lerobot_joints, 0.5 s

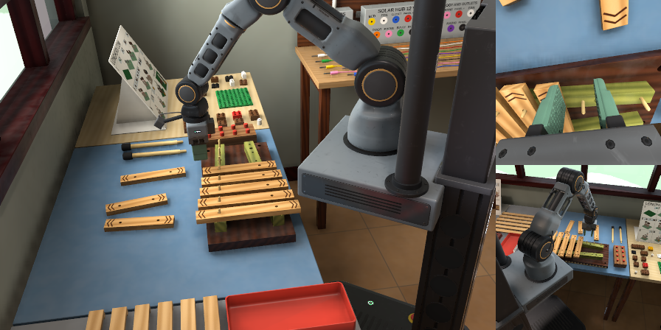R joints -13 46 99 0 36 -25, 520 109 106, -1 0 -100, 62 -78 0, 39. Torso joints 573. Base. Camera -252 1101 805, 45 -73 -52, -86 -50 -5
{"j1.pos": -13.3, "j2.pos": 46.1, "j3.pos": 98.7, "j4.pos": 0.2, "j5.pos": 35.5, "j6.pos": -25.3, "grip.pos": 41, "t1.pos": 572.9, "forward.pos": 0.0, "left.pos": 0.0, "turn_left.pos": 0.0}

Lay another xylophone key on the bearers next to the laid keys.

{"j1.pos": -13.0, "j2.pos": 66.7, "j3.pos": 62.4, "j4.pos": 0.4, "j5.pos": 51.1, "j6.pos": -27.6, "grip.pos": 41, "t1.pos": 572.8, "forward.pos": 0.0, "left.pos": 0.0, "turn_left.pos": 0.0}
